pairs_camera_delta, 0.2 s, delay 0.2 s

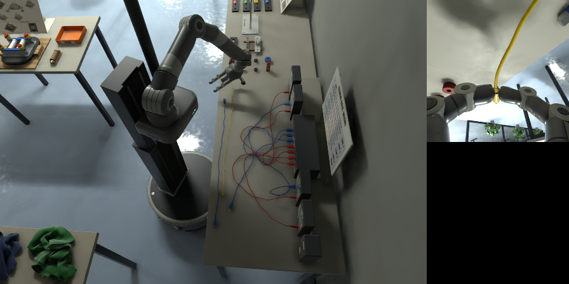R 98 -406 1922, -26 21 94, -83 45 -33, 4, tips 0 -16 159, 30 124 157, 0 11 160, -30 122 159. Base. Camera 1507, -8 -51 -86

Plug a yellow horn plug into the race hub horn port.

position x=+14 y=-5 z=-15 rotation rx=+0.3 ry=+1.7 rz=+2.8 grip=-4 thumb thumb_x=+0 thumb_y=+14 thumb_z=-10 index index_x=+0 index_y=+2 index_z=-2 middle middle_x=+0 middle_y=-22 middle_z=-15 ring ring_x=+0 ring_y=+3 ring_z=-3
